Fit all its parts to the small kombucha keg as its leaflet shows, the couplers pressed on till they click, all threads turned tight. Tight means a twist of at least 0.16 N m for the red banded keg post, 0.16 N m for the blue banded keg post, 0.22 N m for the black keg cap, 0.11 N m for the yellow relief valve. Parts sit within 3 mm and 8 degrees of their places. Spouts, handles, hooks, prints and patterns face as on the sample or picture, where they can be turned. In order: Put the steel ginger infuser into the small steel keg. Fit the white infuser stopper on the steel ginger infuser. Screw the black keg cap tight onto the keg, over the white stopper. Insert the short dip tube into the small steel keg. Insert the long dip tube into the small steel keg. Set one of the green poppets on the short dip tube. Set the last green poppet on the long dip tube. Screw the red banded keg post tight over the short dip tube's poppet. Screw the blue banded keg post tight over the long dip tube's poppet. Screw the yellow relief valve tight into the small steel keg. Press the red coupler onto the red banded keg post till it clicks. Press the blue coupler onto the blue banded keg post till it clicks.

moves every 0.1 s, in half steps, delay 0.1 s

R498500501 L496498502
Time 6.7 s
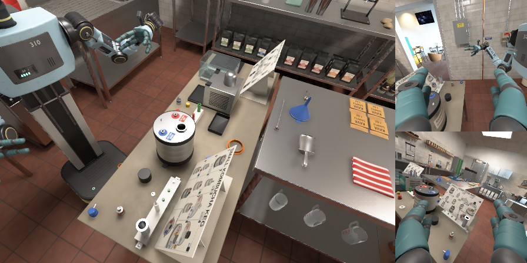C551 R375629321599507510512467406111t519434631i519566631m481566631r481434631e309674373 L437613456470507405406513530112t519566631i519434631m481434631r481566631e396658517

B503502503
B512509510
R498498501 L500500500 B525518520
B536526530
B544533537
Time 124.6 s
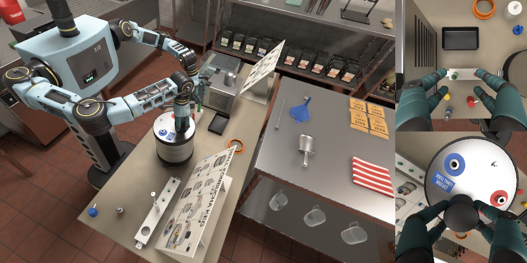C551 R493665394500600500492500600040t519472630i519529631m481529631r481471631e427615354 L514682461531594485457500410050t519533631i519468631m481468631r481532631e457645533

R499498498502644499500t499515496i500475492m500475492r500526491e500502500
R499498498502644499500i500474492
R499498498502646499500i500475492
R499498498500646500500r500525492
R499498498500646500500i500476492
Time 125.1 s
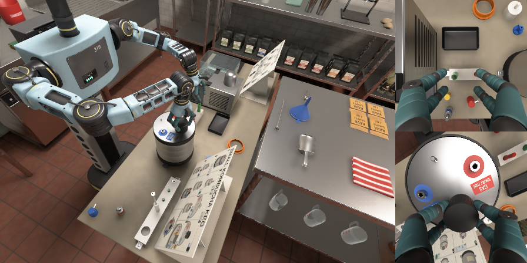C551 R493665394500600500584500554040t519472630i519528631m481529631r481471631e427617354 L514682461531594485457500410050t519533631i519468631m481468631r481532631e457645533

R499498498500644500500t500514497m500476493e502502504
R499498498500646500500
R499498498500646500500
R497498499500646500500i500477493m500478493r500524492
R497498499501644497500t499513497i500478494r500523493e499502498
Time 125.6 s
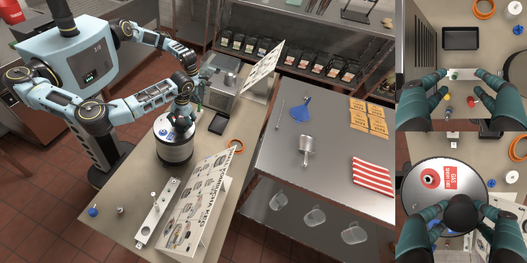C551 R493665394500600500587500451040t519472630i519528630m481529631r481471631e427618354 L514682461531594485457500410050t519533631i519468631m481468631r481532631e457645533

R497498499499644498500i500479494m500479494
R497498499499644498500t499512497r500522493
R497498499500646500500i500480494m500480495r500522494
R497498499502646499500
R497498499502638499500e502508504
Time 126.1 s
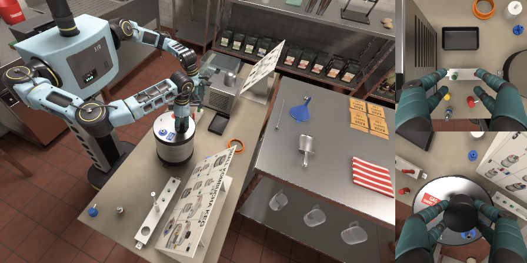C551 R493665394500600500499500400040t519472630i519528631m481529631r481471631e427619354 L514682461531594485457500410050t519533631i519468631m481468631r481532631e457645533

R497498499500598500500
hold
hold
Rt499511498m500480494r500521494
hold
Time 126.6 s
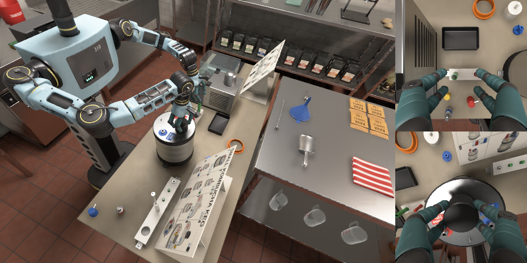C551 R493666394500600500439500421040t519472630i519528631m481529631r481471631e427621355 L514682461531594485457500410050t519533631i519468631m481468631r481532631e457645533

Rt500508498i500485496m500485496r500516496
R497498499500496500500t500503499i500495499m500495499r500505499
R497498499500492500500t500499500i500501500m500501500r500499500
R497498499500486500500t500497500i500503500m500503500r500497500
R497498499500474500500t500495500i500505500m500505500r500495500
R497498499499442498500t500492500i500507500m500507500r500493500
R497498499499408498500t499493501i500506500m500507500
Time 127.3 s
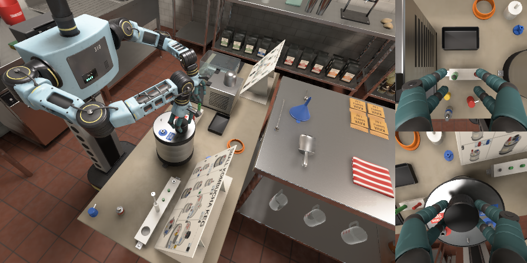C551 R493665394500600500445500417047t519469630i519532631m481533631r481468631e427621355 L514682461531594485457500410050t519533631i519468631m481468631r481532631e457645533

R497498499500382500500t499496501i500504500m500503500
R497498499500372500500i500501500e499488498
R497498499500370500500
R497498499500372500500
R496500500500372500500
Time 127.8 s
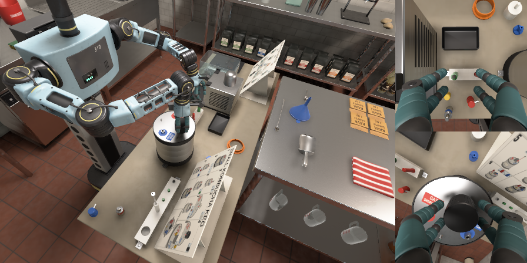C551 R493665394501600500522500402058t518462631i519537631m481538631r481463631e427619354 L514682461531594485457500410050t519533631i519468631m481468631r481532631e457645533

R497498499500372500500
R497498497500370500500e499490498
R497498499500378500500
R497500499500414500500
R496500500500454500500
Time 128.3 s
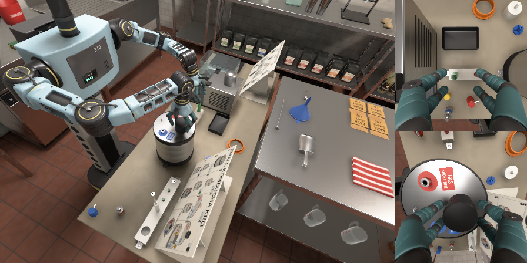C551 R493665394500600500592499461058t518463631i519537631m481538631r481463631e427618354 L514682461531594485457500410050t519533631i519468631m481468631r481532631e457645533

hold
hold
R497498499
Rt500505500i500495500m500494500r500505500
R497498499502502499500m500490500
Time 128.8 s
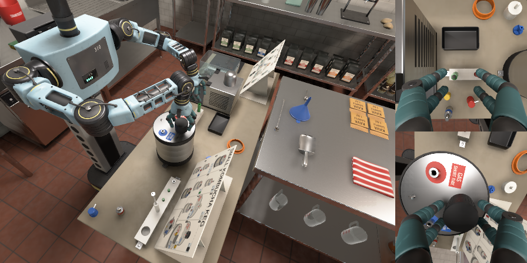C551 R493665394500600500598500481058t518463631i519537631m481538631r481463631e427617354 L514682461531594485457500410050t519533631i519468631m481468631r481532631e457645533

R497498499502504499500t500505500i500495500m500495500r500505500
R497500499500508500500t500505500i500495500m500495500r500505500
R497500499500510500500t500505500i500495500m500496500r500505500
R497500499500514500500t501500500r500501500
R497498499500524500500t500515496i500478494m500477494r500522494
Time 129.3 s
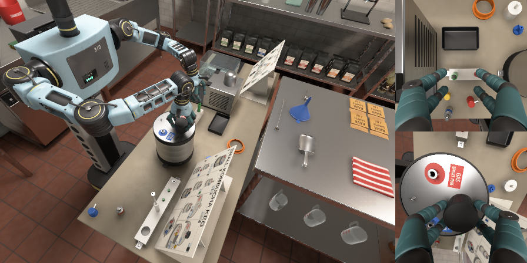C551 R493665394500600500597500476045t518469631i519530631m481531631r481469631e427618354 L514682461531594485457500410050t519533631i519468631m481468631r481532631e457645533

R497498499500550500500t500530489i500459481m500457480r500543481
R497498499500578500500t500540480i500448465m500447464r500555464
R496498500500596500500t500536483i500451469m500450468r500552468
R497498499500600500500t499532486i500455474m500454473r500547473e502500504
R497498499502588499500t499528489i500458478m500457477r500544478
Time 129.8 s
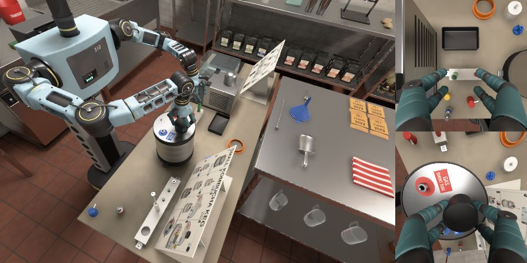C551 R493666394500600500571500429038t520472630i519527630m481527631r481471631e427619354 L514682461531594485457500410050t519533631i519468631m481468631r481532631e457645533

R498498501502574499500t499526490i500460480m500460479r500541480
R498498501502562499500t499525491i500462482m500461481r500539482
R498498501500558500500t499524492i500463483m500462482r500538483
R498498501500556500500i500464484m500463483
R498498501502556499500t499523493r500537484
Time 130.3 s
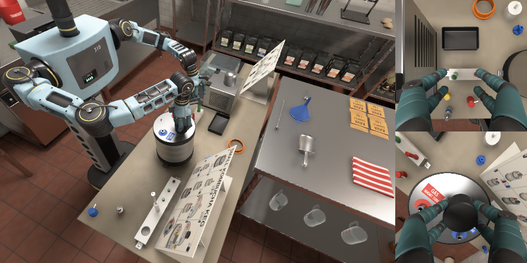C551 R493666394500600500532500405039t519472630i519527630m481527631r481471631e427619354 L514682461531594485457500410050t519533631i519468631m481468631r481532631e457645533

R498498501502558499500
R498498501502558499500i501465485m501464484
R498498501500558500500e502500504
R498498501500556500500
R498498501499546498500
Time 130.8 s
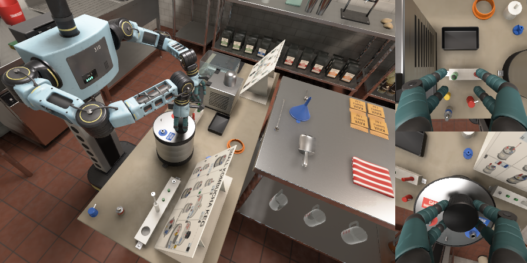C551 R493666394500600500492500400039t519472630i519527630m481528631r481471631e427620355 L514682461531594485457500410050t519533631i519468631m481468631r481532631e457645533

R497498499500498500500t500523493i501466485m501463484r501535485
Rt500522493i501466485m501462483r501535485
Ri501466485m501462483r501536485
Ri501466485m501464484r501536485
hold
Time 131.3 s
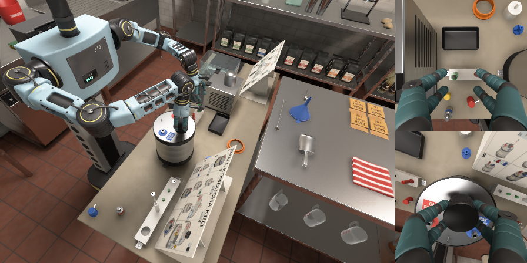C551 R493666394500600500491500400038t519473630i519527630m481528631r481471631e427620355 L514682461531594485457500410050t519533631i519468631m481468631r481532631e457645533

Rt499518494i501470488m501468487r501531488
Rt500508499i500487497m500486497r500514497
R496500500t500499500i500501500m500501500r500499500
Rt500497500i500503500m500503500r500497500
Rt500496500i500504500m500504500r500496500
R497500499t499493500i500507500m500507500r500493500
Rt499493501i500507500m500507500
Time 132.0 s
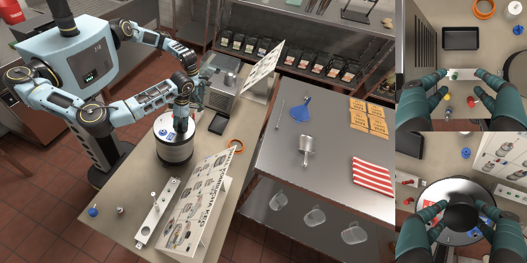C551 R493666394500600500490500401046t520469630i519531631m481532631r481468631e427620355 L514682461531594485457500410050t519533631i519468631m481468631r481532631e457645533

Rt499496501m500504500r500496500
Ri500502500r500499500
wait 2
R497496499
R496494500
R496484500
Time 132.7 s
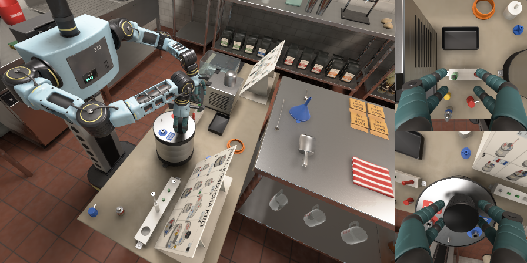C551 R493666394500600500490500401057t518464631i519537631m481537631r481463631e427620355 L514682461531594485457500410050t519533631i519468631m481468631r481532631e457645533

R496472500
R497464497
R497464499
R497474499
hold
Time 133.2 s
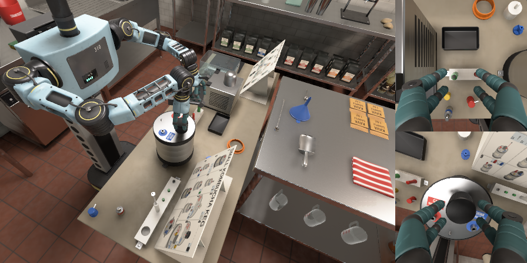C551 R493660394500600500490500401057t518464631i519537631m481537631r481463631e428618355 L514682461531594485457500410050t519533631i519468631m481468631r481532631e457645533

hold
hold
R490490465502494495500t500504500i500496500m500496500r500504500
R485486430503490488500t500512500i500488500m500488500r500512500
R481494392503486483500t500512500i500488500m500488500r500512500
R478516376504484480500t500512500i500488500m500488500r500512500e432514401
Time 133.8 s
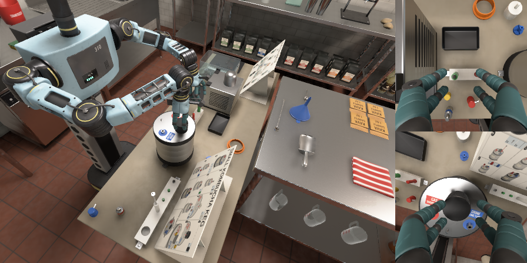C551 R492658390503600500492501400050t518468631i519534631m481534631r481467631e425617350 L514683461531594485456500410050t519533631i519468631m481468631r481532631e457645533

R481546374504482480500t500505500i500496500m500495500r500505500e425528409
R486572383503482479500t500504500i500496500m500495500r500505500e422540422
R490594397502482479500i500499500m500498500r500501500e426550440
R492608411501482478500t500510497i500485496m500485495r500515496e429550451
R492620426501482478500t500501500i500497500m500498500r500502500
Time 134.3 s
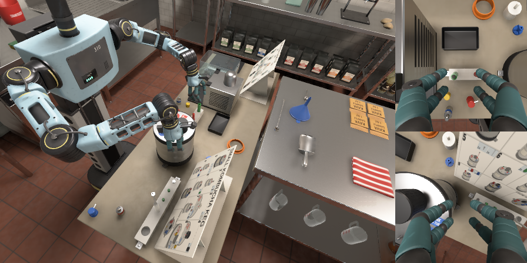C551 R490668365518598505505504400028t518479631i519523631m481522631r481478631e410624332 L514682461531594485457500410050t519533631i519468631m481468631r481532631e457645533

R494628439501482478500t500509497i500487496m500486495r500514495
R497632451500482476500t500496501i500504502m500505502r500496502
R498632461500482476500
R497616475500486480500
R496592486500490485500m500504501r500496501
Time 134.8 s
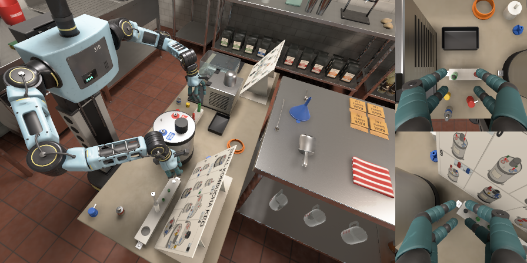C551 R490695351532594508519502402018t519482630i519517630m481516630r481484630e398636327 L514682461531594485456500410050t519533631i519468631m481468631r481532631e457645533

R497558495
R498530501
hold
hold
hold
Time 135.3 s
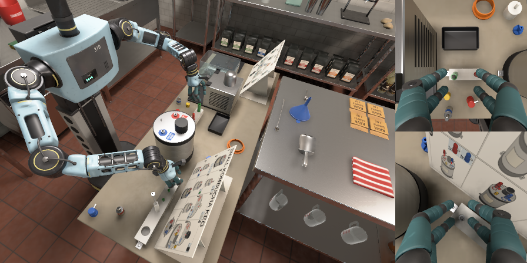C551 R490708350538592510524500403023t518480631i519520631m481520631r481480631e395641328 L514682461531594485457500410050t519533631i519468631m481468631r481532631e457645533

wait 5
R500508500499498498500e507498501
R502518499
R502522499
R500518500500498500500
R498510501
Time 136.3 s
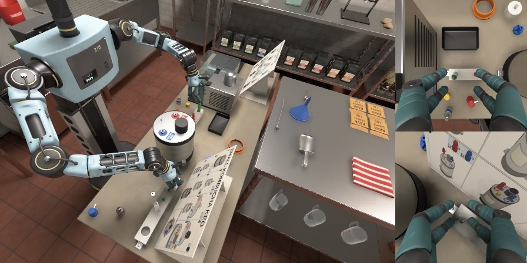C551 R490710350539592510525500403023t518480631i519520631m481520631r481480631e396641328 L514682461531594485457500410050t519533631i519468631m481468631r481532631e457645533

hold
hold
hold
Rt500504500i500495500m500495500r500505500
hold
Rt500504500i500495500r500505500
